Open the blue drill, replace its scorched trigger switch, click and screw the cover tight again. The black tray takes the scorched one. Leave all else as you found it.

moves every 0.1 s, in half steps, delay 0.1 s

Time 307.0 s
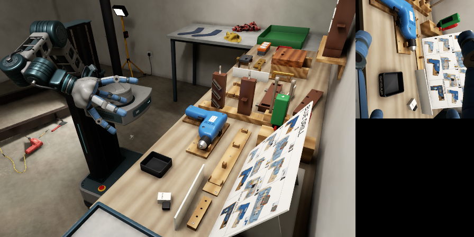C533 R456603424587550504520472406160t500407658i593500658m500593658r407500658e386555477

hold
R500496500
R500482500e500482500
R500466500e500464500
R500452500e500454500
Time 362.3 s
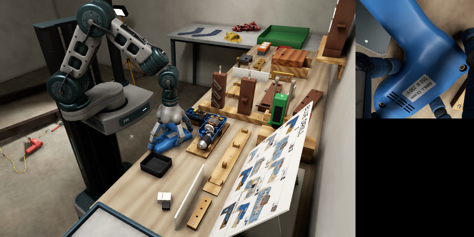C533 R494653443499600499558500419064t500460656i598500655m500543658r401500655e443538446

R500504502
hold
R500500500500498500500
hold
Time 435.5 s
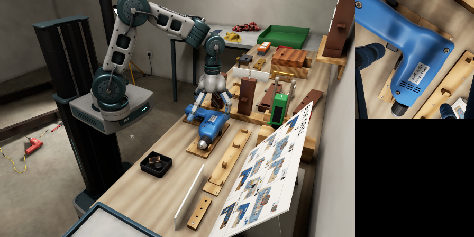C533 R535630456501600496573497431122t500431658i625500638m500573657r376500638e470532450

R507510488504462504500t500505500m500488500
R503506492502480502500t500505500m500495500
Rt500503500m500495500
R500500500500500500500t500505500i499500501m500493500
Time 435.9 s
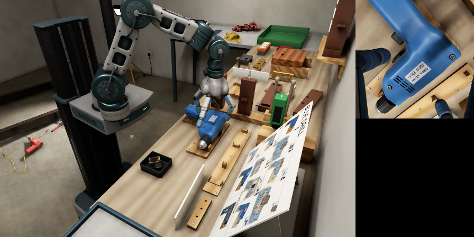C533 R536631454499600498586500449101t500441658i625500638m500561658r376500638e473533449

Rt500519497i497500503m500470495r502500502
Rt500508499i499500501m500488499r501500500
R500504500t500505500i501500499m500495500r500500499
R500512502t500503502m500498502
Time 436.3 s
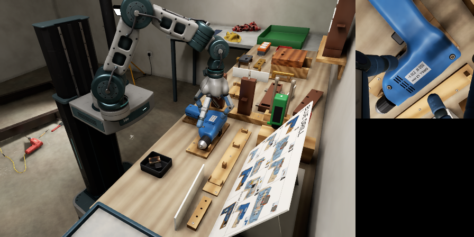C533 R536632454499600498586500449073t500452656i623500639m500544656r377500639e473533449

R500522500t500503501i501500499m500497501
R500530500t500504500
R500530500t500505500m500495500
R500528500t500505500
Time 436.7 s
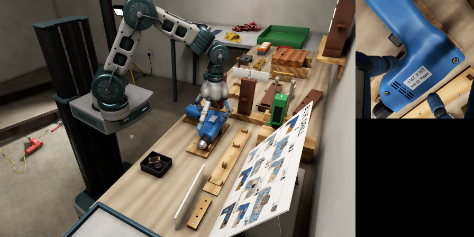C533 R536637454499600498586500449065t500457657i624500638m500541657r376500638e476534449

R500524500t500505500m500496500
R498520500t500501500m500499500
R498516500t500517494i497500503m500473490r502500501
R500514500t500533485i494500505m500451473r505500504
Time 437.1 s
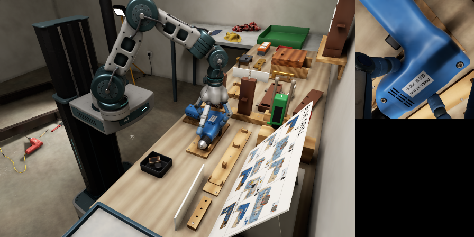C533 R536640455499600498586500449064t500458657i623500639m500542657r377500639e477535449

Rt500544476i493500506m500439456r507500506
Ri493500505r507500505
Rt500542477i493500505r507500505
Ri493500505m500440457r507500505
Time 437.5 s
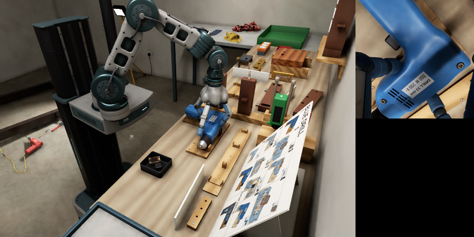C533 R536640455499600498586499449062t500460656i615500645m500541657r385500645e477535449

Ri493500505r507500505
Rt500541478i493500505r507500505
Ri493500504r507500504
Ri493500504r507500504
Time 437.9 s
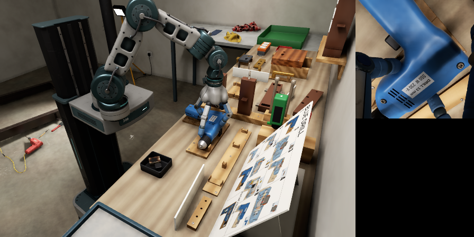C533 R536640455500600498586499449062t500460656i607500651m500541657r393500651e477535449

R500510498500500502500i494500504r508500504
Ri494500503r507500504
R500512498
R500512498500498504500i499500500r504500502
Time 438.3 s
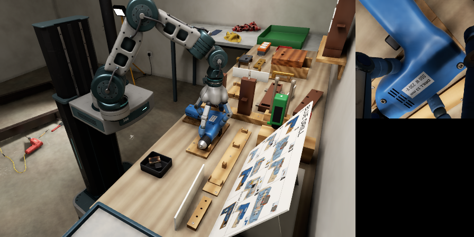C533 R536640455499600498586499449062t500460656i600500655m500541657r401500655e477535449

R500508498i498500501r502500501
R500504498
R498500498
R498496498
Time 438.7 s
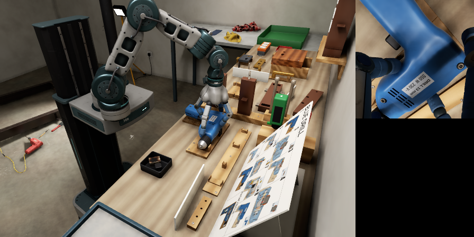C533 R536640455499600497586500450062t500460656i598500656m500541657r403500656e477535449

R498492498
R500490498
R500492500
hold
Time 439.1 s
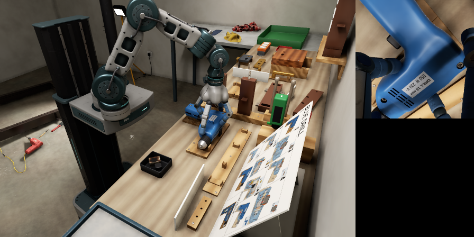C533 R536639454498600497586501450061t500460656i598500656m500541657r403500656e477535449

hold
R500498500
R498508500
R498510500
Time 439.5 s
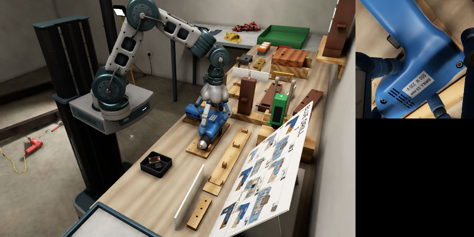C533 R536639454498600497586501450061t500461656i598500656m500541657r403500656e477535449

R500506500
hold
hold
Rt500522492m500464484
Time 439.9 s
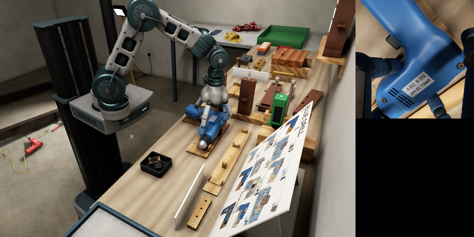C533 R536640454498600497586500450061t500460656i598500656m500541657r403500656e477535449

R500498498t500501500m500501500
Rt500498500m500502500
R500494500t500496500m500504500
R500486500t500490500i508500496m500510500r492500496
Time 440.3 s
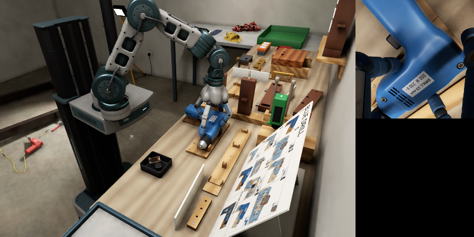C533 R536639454498600498586501450068t500457657i598500656m500544657r403500656e477535449

R500476500t500484501i515500491m500515500r483500490
R500468500t500488501i515500491m500511500r480500487
R500458500i514500490r484500489
R500442500i513500490r489500492
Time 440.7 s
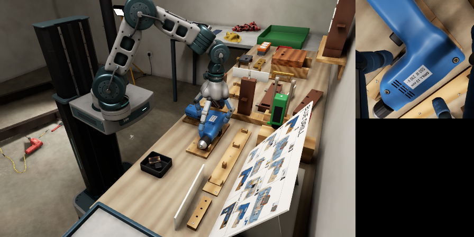C533 R536633454498600498587501450094t500443658i613500647m500557657r384500645e474533449

R502424498i510500492r493500494
R506406496i507500494
R510398495r498500498
R519398493
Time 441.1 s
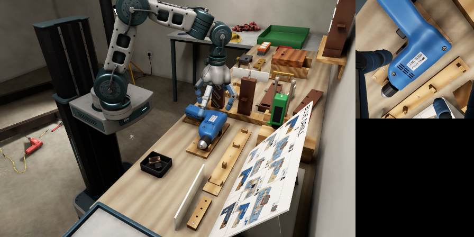C533 R537614454498600498587500450095t500443658i623500639m500557657r377500639e469530449

R525408492r499500499
R527426490
R523448490
R515472493
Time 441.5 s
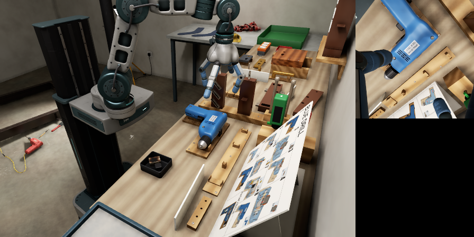C533 R542598452498600498587501450095t500443658i624500638m500557657r376500638e472530450

hold
hold
hold
B504500500
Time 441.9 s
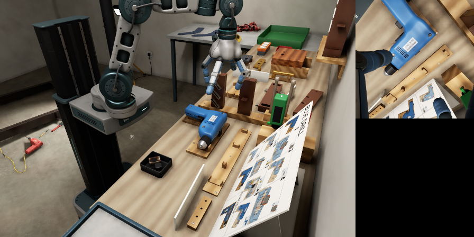C533 R543597451498600498587501450095t500443658i624500638m500557657r376500638e473530450

B517500500
B532500500
R504504496 B541500500
B541500499
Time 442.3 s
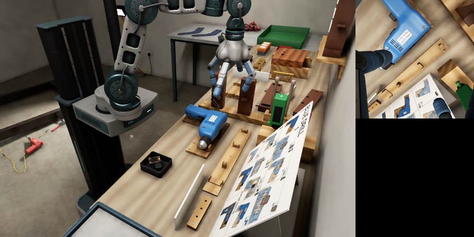C533 R553597444498600498587501450095t500443658i624500638m500557657r376500638e482530443

B532500499
B516500500
hold
hold
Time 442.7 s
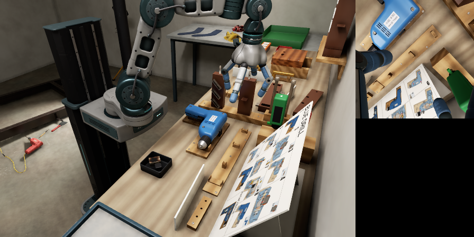C533 R559597439497600498586501450095t500443658i624500638m500557657r376500638e489530437

hold
hold
hold
hold
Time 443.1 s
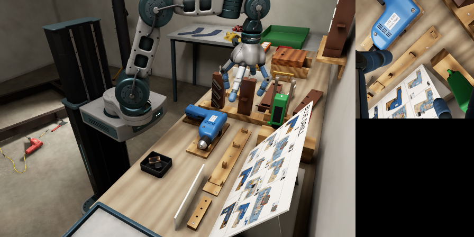C533 R559597439498600498587501450095t500443658i624500638m500557657r376500638e489530438

hold
R505504508497500486500
R509506517494498469500
R510506523493498459500
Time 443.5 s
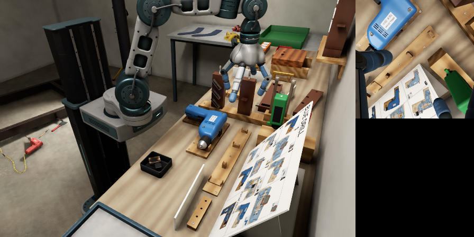C533 R560598440504600496586495450095t500443658i624500638m500557657r376500638e487529438

R514508523491498455500
R516510523491498457500
R512508521493498465500
R505504512495498480500
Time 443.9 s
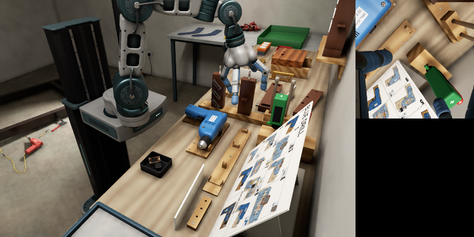C533 R564599445533594490581466453095t500443658i624500638m500557657r376500638e474526437

R502502504
R502500500500500498500
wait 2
Rt500498500i499500501m500502501r501500501
Rt500489502i492500507m500511503r508500507
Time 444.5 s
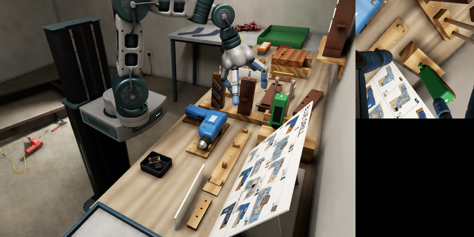C533 R564600445539591489579460453096t500442658i624500638m500557657r376500638e471526437

Rt500476503i481500514m500524503r519500514
Rt500473501i474500517m500531500r526500517
Rt500476497i477500513m500526497r523500513
Rt500486497m500515497
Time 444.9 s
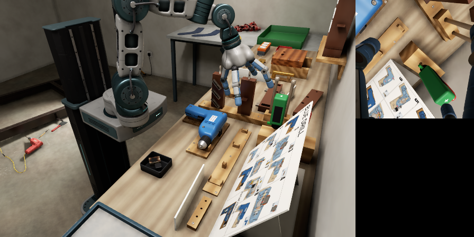C533 R564600445539591489579461453155t500413659i600500655m500587659r400500655e471526437

hold
hold
hold
R521494488502500506500t500512500i487500500m500488500r513500500
R544490475503500512500
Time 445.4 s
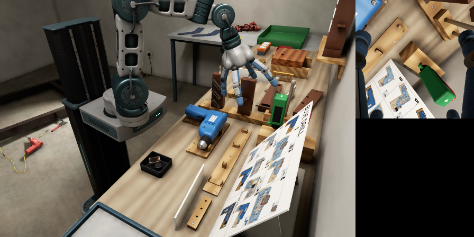C533 R564600445539591489579461453160t500406657i594500657m500594657r406500657e471526437

R565486465505500516500t500511500i488500500m500489500r511500500
R571484459507502519500t500511499i489500499m500490499r510500499
R576484455506502521500t500511500i488500500m500489500r511500500
R575486457506502523500t500511500i488500500m500489500r511500500
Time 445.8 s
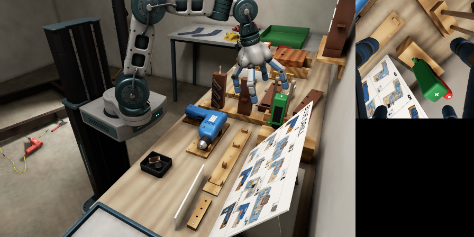C533 R577596438527596493583473451135t500424657i577500657m500578658r422500658e492531439

R567488463505502518500t500512500i488500500m500489500r511500500
R555490468503502514500t500512500i488500500m500489500r511500500
R532494480501500508500t500512500i488500500m500489500r511500500
Rt500512500i488500500m500489500r511500500
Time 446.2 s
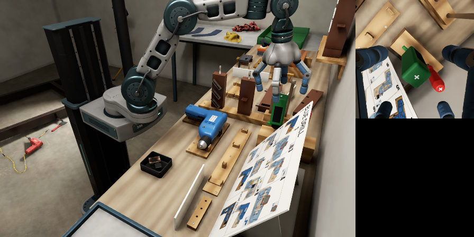C533 R590594430514599497585487450107t500439658i563500657m500565658r435500658e511538439

Rt500510500i489500500m500489500r511500500
Rt500505500i495500500m500490500r510500500
Rt500503500i495500500m500495500r505500500
Ri498500500
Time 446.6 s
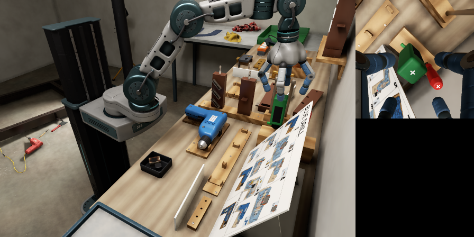C533 R591594430513599497586487450084t500449658i552500658m500552658r448500658e511538439

R500504500t500513497i480500496m500482496r518500496
R502512502502500502500t500505500i495500500m500494500r506500500
R502522502502500504500t500504500i496500500m500495500r505500500
R502530500502500506500t500502501i498500501m500497501r503500501
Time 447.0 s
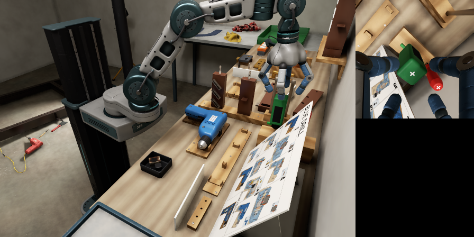C533 R591596430512599497586488450067t500457657i542500656m500543657r457500657e512539439

R502536502501500508500t500504500
R502542500503500508500t500504500m500495500r505500500
R502542500503500508500t500504500i496500500m500495500r505500500
R500542500503500508500t500504500i496500500m500495500r505500500
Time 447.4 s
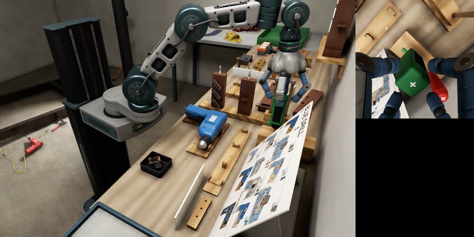C533 R591604431507600499586494450059t500461657i539500657m500539657r461500657e515543437

R500538500502500506500t500504500i496500500m500495500r504500500
R500532500502500506500t500504500i496500500m500495500r504500500
R500526500t500504500i496500500m500495500r504500500
R500520500502500504500t500504500i496500500m500495500r504500500
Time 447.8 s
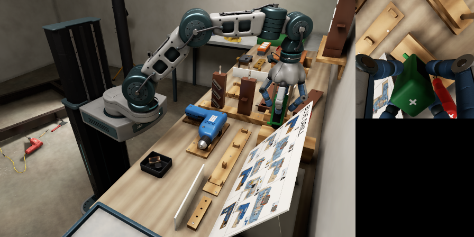C533 R591611431502600500586499450048t500466657i534500657m500533657r466500657e518545436

R500512500t500504500i496500500m500495500r504500500
Rt500504500i496500500m500495500r504500500
R500500500t500504500i496500500m500495500r504500500
Rt500499500i496500500m500501500r499500500
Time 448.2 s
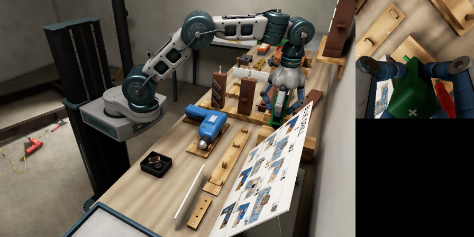C533 R591613431500600501586500450040t500470657i530500657m500528658r470500657e519546436

Rt500503499i496500499m500494498r505500498
Rt500520491i473500486m500470484r529500485
Rt500534480i454500467m500452465r548500466
Rt500539473i447500454m500446451r554500453
R500488500i448500455m500446452r553500454
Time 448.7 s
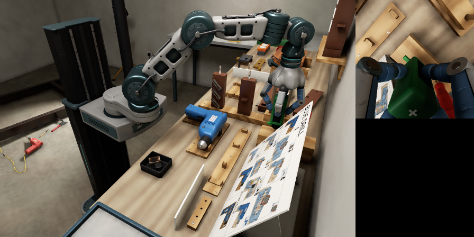C533 R591614431500600501586500450035t500472656i527500656m500526657r473500657e519546436

R500470500
R490446503498500494500t500538475e478486500
R473424508495500484500
R467416508495500482500
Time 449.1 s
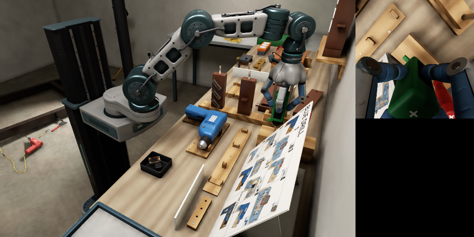C533 R590607431503600500586497450034t500473656i526500656m500526657r473500656e513542437

R478416504497500490500
R486434505498500496500
R473454508500500498500
R435472513
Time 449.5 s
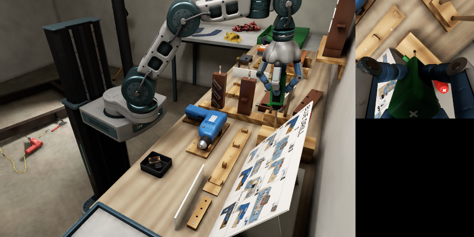C533 R586591433511599497586489450034t500473656i526500656m500526657r473500656e506536439

R392486518502502504500
R364494526501500508500
R351496529503500510500
R349500529503500512500
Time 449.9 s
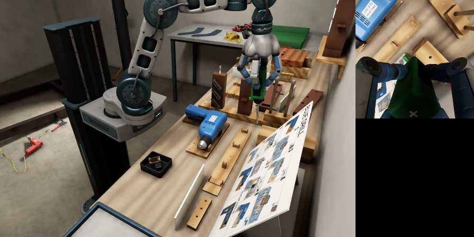C533 R563589437509600498586491450034t500473656i526500656m500526657r473500656e482528436

R352502527503500512500
R366502526503500510500
R386500522503500508500
R423502514
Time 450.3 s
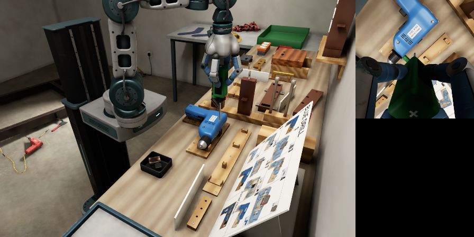C533 R533590442503600499586497449034t500473656i526500656m500526657r473500656e458525432

R465506507502500506500
R492506503
hold
R500500500
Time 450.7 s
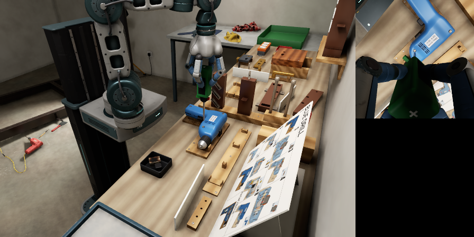C533 R526591444500600500586500449034t500473656i526500656m500526657r473500656e455525432

hold
hold
hold
hold
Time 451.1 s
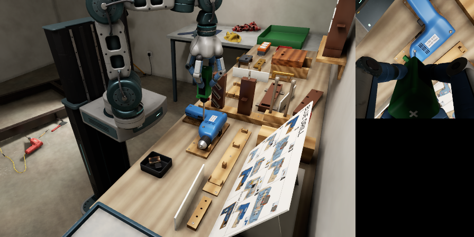C533 R526591444500600500586500449034t500473656i526500656m500526657r473500656e455525432

R500506498
R502516498
R502522500
R500524500
R500526500
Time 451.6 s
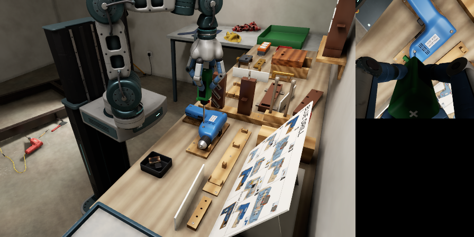C533 R526594444500600500586501449034t500473656i526500656m500526657r473500656e456525432

R498526500
R500520500
R498520500
hold
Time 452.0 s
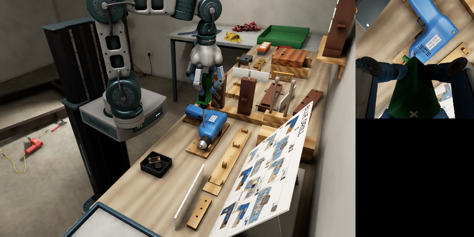C533 R526598444500600500586500449034t500473656i526500656m500526657r473500656e456525432

R500518500
R500516500
hold
hold
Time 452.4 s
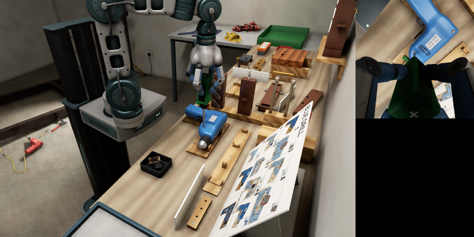C533 R526598444500600500585500448034t500473656i526500656m500526657r473500656e456525432

hold
R500514500
hold
R500516500
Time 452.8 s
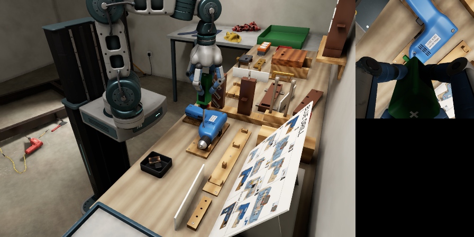C533 R526598444500600500584500446034t500473656i526500656m500526657r473500656e456525432

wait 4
R500512500
R500508500502492502500
R500504500502494500500
R500498500500496500500
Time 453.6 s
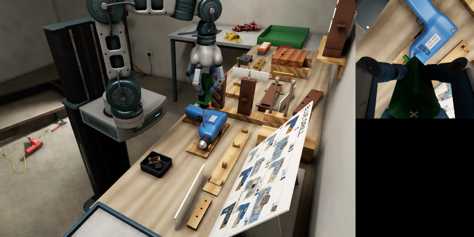C533 R526598444500600501584501446034t500473656i526500656m500526657r473500656e456525432

R500494502
R500490502500494500500
R500484500
R500480500
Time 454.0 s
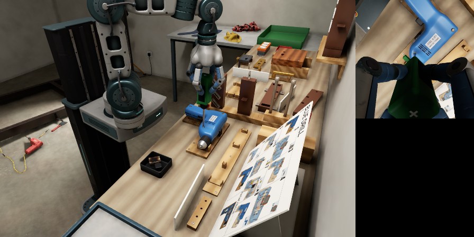C533 R526598444499600501583501445034t500473656i526500656m500526657r473500656e456525432

R500476502
R498480500
R500488500
R500492500
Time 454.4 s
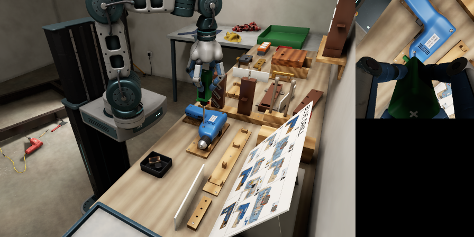C533 R526594444500600501584501447034t500473656i526500656m500526657r473500656e455525432

hold
hold
hold
R498504500
R498512500
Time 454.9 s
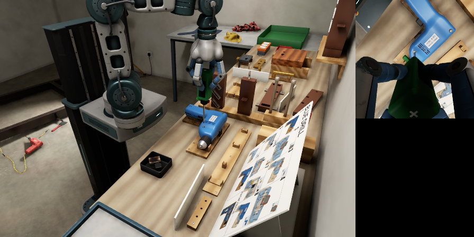C533 R526594444500600501585501447034t500473656i526500656m500526657r473500656e455525432

R498516500
R500518500
R500518500
R500518500
